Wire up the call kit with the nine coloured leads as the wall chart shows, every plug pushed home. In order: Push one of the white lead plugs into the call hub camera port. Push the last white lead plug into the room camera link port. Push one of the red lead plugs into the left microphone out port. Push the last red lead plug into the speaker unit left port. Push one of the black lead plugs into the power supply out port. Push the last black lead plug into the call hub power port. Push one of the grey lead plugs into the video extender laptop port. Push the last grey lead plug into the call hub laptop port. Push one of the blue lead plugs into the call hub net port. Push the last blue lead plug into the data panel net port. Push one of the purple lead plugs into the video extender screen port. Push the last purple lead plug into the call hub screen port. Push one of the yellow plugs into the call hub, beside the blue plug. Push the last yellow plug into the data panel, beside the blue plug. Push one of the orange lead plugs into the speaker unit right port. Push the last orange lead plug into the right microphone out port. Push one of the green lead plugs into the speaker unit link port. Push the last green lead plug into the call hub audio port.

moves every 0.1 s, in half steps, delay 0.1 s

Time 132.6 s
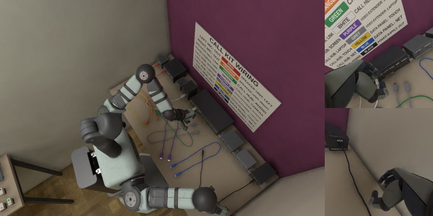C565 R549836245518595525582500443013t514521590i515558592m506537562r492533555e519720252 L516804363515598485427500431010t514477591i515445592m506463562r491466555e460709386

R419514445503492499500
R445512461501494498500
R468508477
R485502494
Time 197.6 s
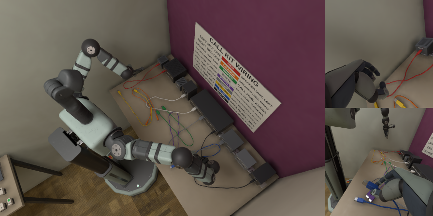C565 R502813308436575485476500597001t512530604i513549605m505538552r491537546e499730292 L424804453518598510547500412010t514477591i515445592m506463562r491466555e390706427

R522398564497528521500t504526488
R522398564500528521500
R523398562500528521500
R522398564500530521500
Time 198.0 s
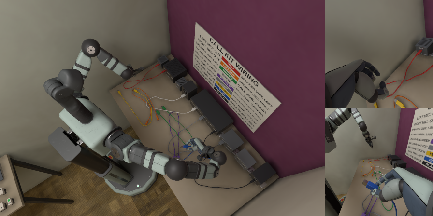C565 R508791323423564498496499600001t512530604i513549605m505538552r491537546e493725280 L424804453518598510547500412010t514477591i515445592m506463562r491466555e390706427

R520398562500528521500e490516474
R522398564503528521500e499522487
R520400562503528521500e506518498
R520400562506528522500e508510506 L497500500
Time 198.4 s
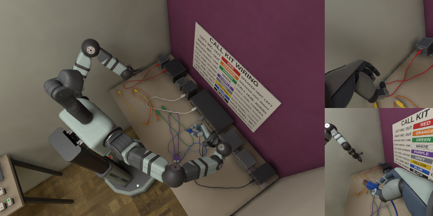C565 R514768337415551515517500599001t512530604i514549604m505538552r491537546e491728274 L424804453518598510547500412010t514477591i515445592m506463562r491466555e389706427

R519398561506528522500e508502512
R514394555506526522500e504492510
R508390549509524522500e498488507
R499386535510518520500e498488504
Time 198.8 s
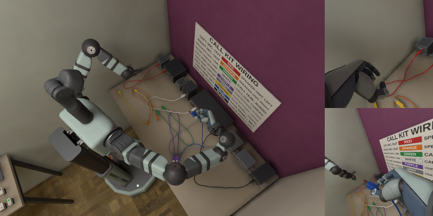C565 R518745350413536533536500593001t512530604i514549604m505538552r491537546e492727276 L424804453518598510547500412010t514477591i515445592m506463562r491466555e390706427

R493384522509514519500e496486501
R489380515509512519500e496486501
R487380509510510520500e496490501
R484378506512508519500e496490501
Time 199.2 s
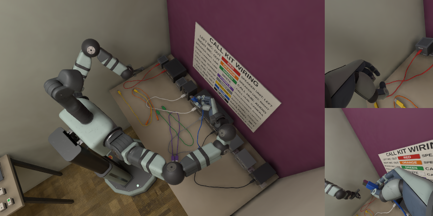C565 R518719356413520544545500589001t512530604i514549604m505538552r491537546e490724276 L424804453518598510547500412010t514477591i515445592m506463562r491466555e390706427

R484378506512508519500
R483378507512508519500
R483376507512508519500
R483378507510508518500
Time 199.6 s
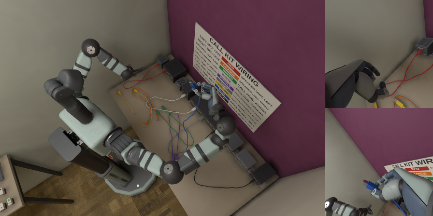C565 R516692358414504550550500586001t512530604i514549604m505538552r491537546e489720276 L424804453518598510547500412010t514477591i515445592m506463562r491466555e390706427

R483378507512508519500
R484380509513508518500
R485380508513508518500
R484384506512508516500
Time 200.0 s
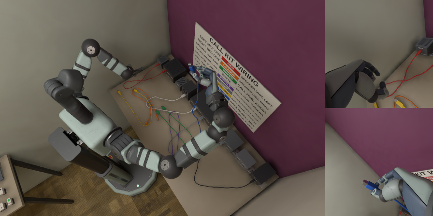C565 R514665359417488555555500583001t512530604i514549604m505538552r491537546e488714281 L424804453518598510547500412010t514477591i515445592m506463562r491466555e390706427

R483392507512508516500
R486418505509506513500
R489446502507504507500
R493474501t505524489i504479490
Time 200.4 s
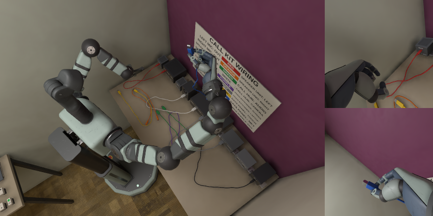C565 R512644361422475557559500581001t512530604i514549604m505538552r491537546e486707288 L424804453519598510547500412010t514477591i515445592m506463562r491466555e390706427

Rt504516494i502487495
Rt503512496i501490497
hold
Ri502489496
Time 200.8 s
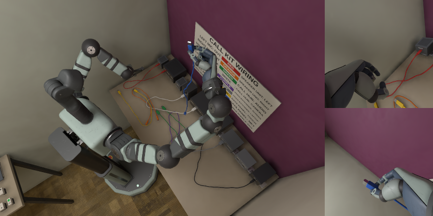C565 R512642361422474558560500580002t513530604i513550605m505538552r491537546e486706289 L424804453518598510547500412010t514477591i515445592m506463562r491466555e390706427

R494498500
hold
hold
hold
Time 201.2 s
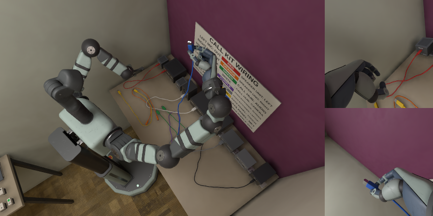C565 R512642361422474558560500580002t513529604i513550605m505538552r491537546e486706289 L424804453518598510547500412010t514477591i515445592m506463562r491466555e390706427

hold
hold
hold
hold
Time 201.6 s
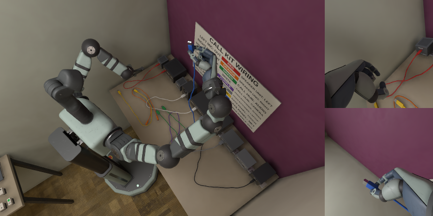C565 R512642361422474558560500580002t513529604i513550605m505538552r491537546e486706289 L424804453518598510547500412010t514477591i515445592m506463562r491466555e390706427

hold
hold
hold
hold
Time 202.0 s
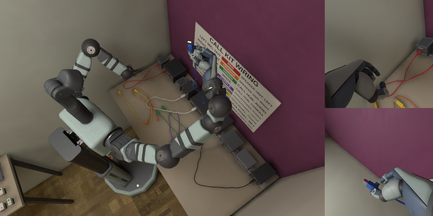C565 R512642361422474558560500580002t513529604i513550605m505538552r491537546e486706289 L424804453518598510547500412010t514477591i515445592m506463562r491466555e390706427

hold
hold
hold
hold
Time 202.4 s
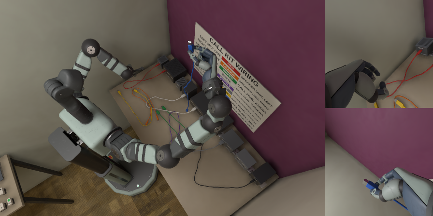C565 R512642361422474558560500580002t513529604i513550605m505538552r491537546e486706289 L424804453518598510547500412010t514477591i515445592m506463562r491466555e390706427

hold
hold
Rt501512496
hold
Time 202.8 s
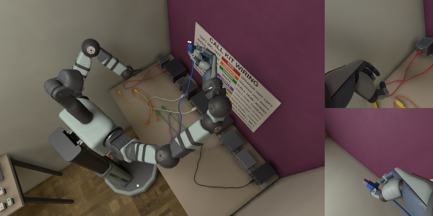C565 R512642361422474558560500580002t513529604i513550605m505538552r491537546e486706289 L424804453518598510547500412010t514477591i515445592m506463562r491466555e390706427

hold
hold
hold
hold
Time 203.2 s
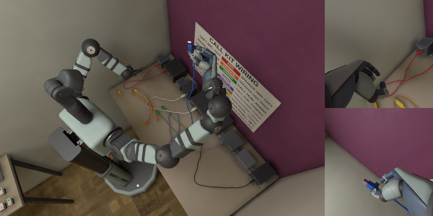C565 R512642361422474558560500580002t513529604i513550605m505538552r491537546e486706289 L424804453518598510547500412010t514477591i515445592m506463562r491466555e390706427

hold
hold
hold
hold
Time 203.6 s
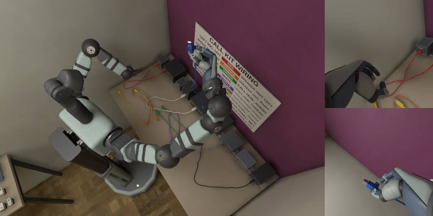C565 R512642361422474558560500580002t513529604i513550605m505538552r491537546e486706289 L424804453518598510547500412010t514477591i515445592m506463562r491466555e390706427

hold
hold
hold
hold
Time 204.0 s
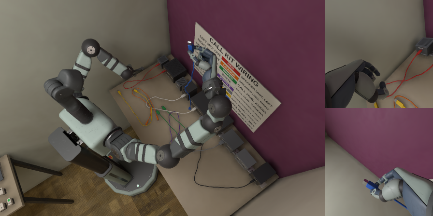C565 R512642361422474558560500580002t513529604i513550605m505538552r491537546e486706289 L424804453518598510547500412010t514477591i515445592m506463562r491466555e390706427

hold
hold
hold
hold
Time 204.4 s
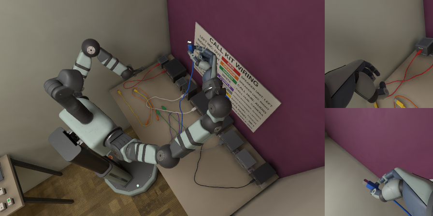C565 R512642361422474558560500580002t513529604i513550605m505538552r491537546e486706289 L424804453518598510547500412010t514477591i515445592m506463562r491466555e390706427

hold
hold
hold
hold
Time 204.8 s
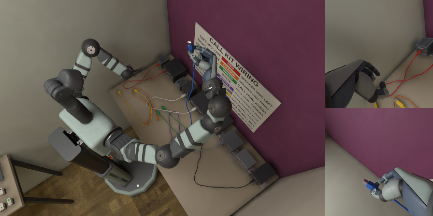C565 R512642361422474558560500580002t513529604i513550605m505538552r491537546e486706289 L424804453518598510547500412010t514477591i515445592m506463562r491466555e390706427

Rt500512496
hold
hold
hold
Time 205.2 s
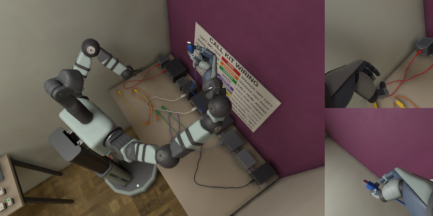C565 R512642361422474558560500580002t512529604i513550605m505538552r491537546e486706289 L424804453518598510547500412010t514477591i515445592m506463562r491466555e390706427

hold
hold
hold
hold
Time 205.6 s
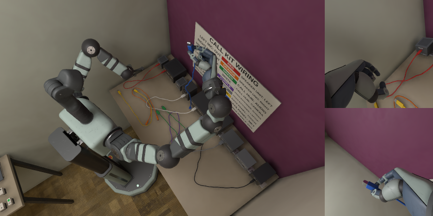C565 R512642361422474558560500580002t511529604i513550605m505538552r491537546e486706289 L424804453518598510547500412010t514477591i515445592m506463562r491466555e390706427

hold
hold
hold
Rt503512496
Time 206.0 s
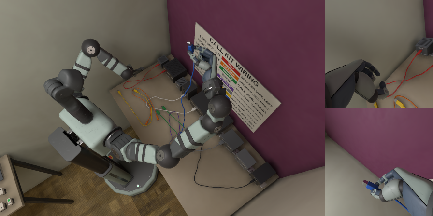C565 R512642361422474558560500580002t511529604i513550605m505538552r491537546e486706289 L424804453518598510547500412010t514477591i515445592m506463562r491466555e390706427

hold
hold
hold
hold
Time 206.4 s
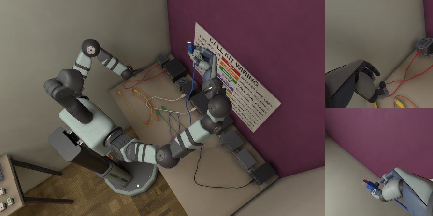C565 R512642361422474558560500580002t512529604i513550605m505538552r491537546e486706289 L424804453518598510547500412010t514477591i515445592m506463562r491466555e390706427

hold
hold
hold
hold
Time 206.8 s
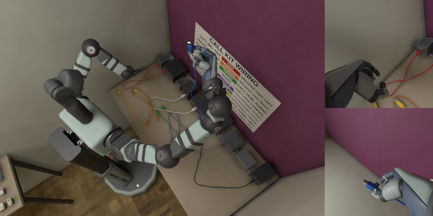C565 R512642361422474558560500580002t512529604i513550605m505538552r491537546e486706289 L424804453518598510547500412010t514477591i515445592m506463562r491466555e390706427

hold
hold
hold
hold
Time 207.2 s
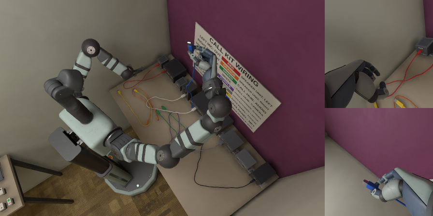C565 R512642361422474558560500580002t512529604i513550605m505538552r491537546e486706289 L424804453518598510547500412010t514477591i515445592m506463562r491466555e390706427

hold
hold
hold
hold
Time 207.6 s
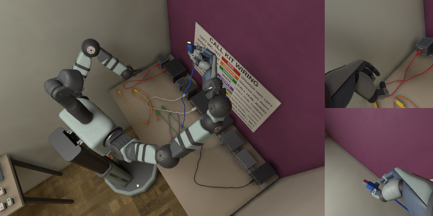C565 R512642361422474558560500580002t512529604i513550605m505538552r491537546e486706289 L424804453518598510547500412010t514477591i515445592m506463562r491466555e390706427

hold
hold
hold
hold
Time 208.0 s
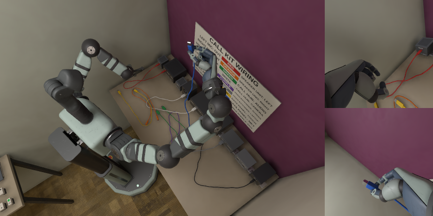C565 R512642361422474558560500580002t512529604i513550605m505538552r491537546e486706289 L424804453518598510547500412010t514477591i515445592m506463562r491466555e390706427

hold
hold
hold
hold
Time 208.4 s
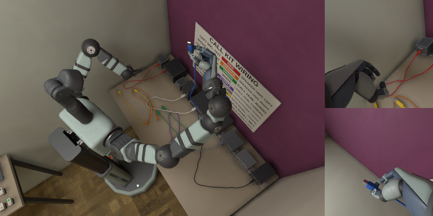C565 R512642361422474558560500580002t512529604i513550605m505538552r491537546e486706289 L424804453518598510547500412010t514477591i515445592m506463562r491466555e390706427

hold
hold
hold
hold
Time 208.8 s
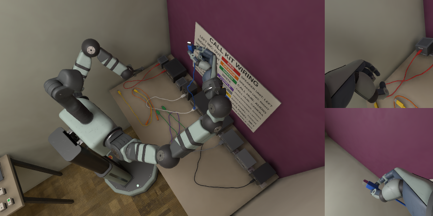C565 R512642361422474558560500580002t512529604i513550605m505538552r491537546e486706289 L424804453518598510547500412010t514477591i515445592m506463562r491466555e390706427

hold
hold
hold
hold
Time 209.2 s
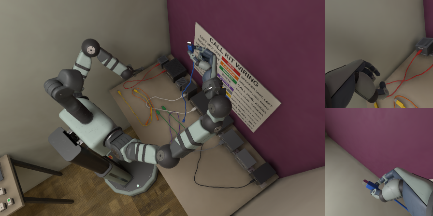C565 R512642361422474558560500580002t512529604i513550605m505538552r491537546e486706289 L424804453518598510547500412010t514477591i515445592m506463562r491466555e390706427

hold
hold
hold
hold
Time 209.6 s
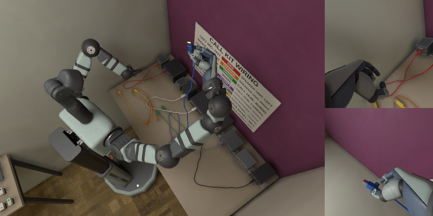C565 R512642361422474558560500580002t512529604i513550605m505538552r491537546e486706289 L424804453518598510547500412010t514477591i515445592m506463562r491466555e390706427

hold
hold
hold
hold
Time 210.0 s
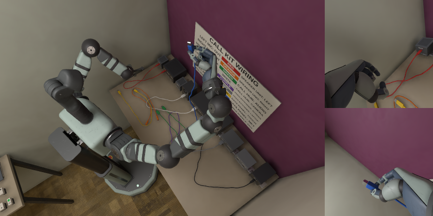C565 R512642361422474558560500580002t512529604i513550605m505538552r491537546e486706289 L424804453518598510547500412010t514477591i515445592m506463562r491466555e390706427

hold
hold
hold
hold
